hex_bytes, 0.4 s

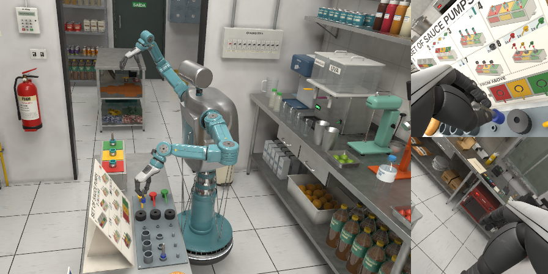R -430 553 2129, 0 100 0, -94 0 -34, 96, tips 15 -12 123, 21 106 124, 4 106 125. L -213 891 1275, 0 100 0, 72 0 69, 2, tips 15 -37 124, 24 -55 125, 7 -55 125. Base. Camera 1039, 3 42 91, 100 -8 0

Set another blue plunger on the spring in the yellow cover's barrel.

800800800800800800000800800800800800800800800800C9991073F800800800FFF800800800800800800800800800800800800
